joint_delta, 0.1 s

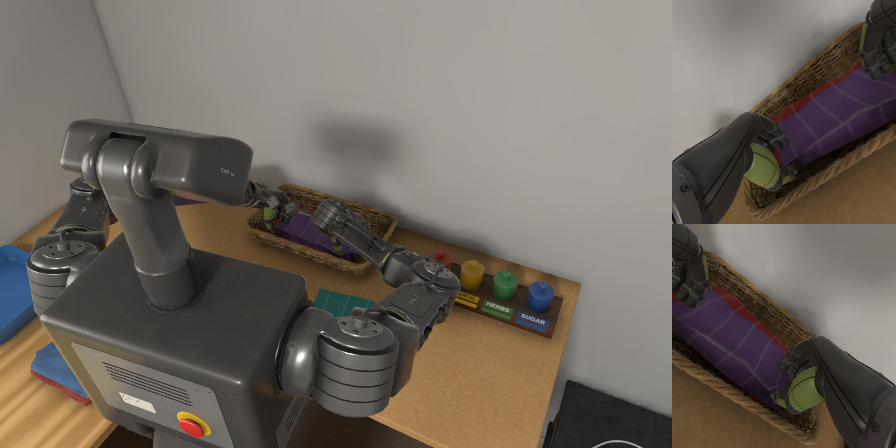R joints 60 10 -78 73 23 -70 73, 591 11 46, 5 5 -100, 100 -6 5, 29, tips 15 25 124, 21 69 125, 4 69 125, -12 70 122, -28 72 109. L joints 71 40 -93 77 54 -38 43, 617 201 43, 2 -5 -100, -98 20 -3, 29, tips 14 -25 124, 21 -69 125, 4 -69 125, -13 -69 121, -28 -72 109. Torso joints 456. Base. Camera -302 -354 971, 69 29 -66, 35 -93 -5

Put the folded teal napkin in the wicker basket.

R504500503503503495498503t500498500i500502500m500501500r500501500l500500500 L505501502501506495496503t500501500i500500500m500499500r500498500l500500500
